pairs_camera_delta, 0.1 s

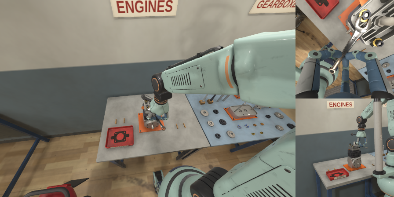R 52 105 546, -3 66 75, 87 -35 34, 7, tips 0 -16 135, 7 7 135, -6 6 135. Base. Head -8 50. Camera 744, 0 -64 -77

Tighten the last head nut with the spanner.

position x=-2 y=-2 z=+1 grip=-7 thumb thumb_x=+0 thumb_y=+8 thumb_z=-5 index index_x=-6 index_y=-7 index_z=-6 middle middle_x=+7 middle_y=-7 middle_z=-6 | base forward=+0 left=+0 turn_left=+0.0
